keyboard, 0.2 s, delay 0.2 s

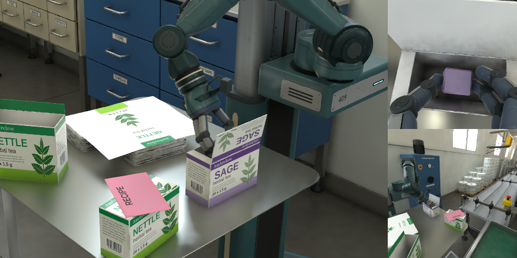R 78 572 1119, 49 78 -39, -61 -1 -79, 33, tips 0 -18 125, 10 33 123, -10 26 126. Camera 666, 1 43 90, 100 -3 0

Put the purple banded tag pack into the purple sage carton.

> r13 i1 j1 z21 thumb 0 -13 -1 index 0 9 0 middle 0 7 -1
